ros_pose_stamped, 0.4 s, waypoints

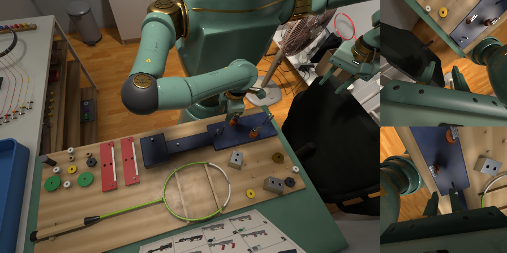R 330 -75 143, 1 1 -100, 99 -15 0, 27. L 402 218 302, 0 1 -100, -87 -50 0, 42. Base. Camera 658 -339 733, -46 16 -87, 28 96 3
right_pose: {position: {x: 0.3302, y: -0.0745, z: 0.1432}, orientation: {x: -0.759, y: -0.651, z: -0.006, w: 0.003}}
right_gripper: {position: 0.0269}
left_pose: {position: {x: 0.4024, y: 0.2183, z: 0.3025}, orientation: {x: -0.866, y: 0.499, z: 0.002, w: 0.004}}
left_gripper: {position: 0.0423}
base: {forward: 0.0000, left: 0.0000, turn_left: 0.000}

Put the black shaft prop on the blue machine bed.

right_pose: {position: {x: 0.3513, y: -0.2005, z: 0.1524}, orientation: {x: -0.891, y: -0.455, z: 0.000, w: 0.004}}
base: {forward: 0.0000, left: -0.0001, turn_left: 0.000}
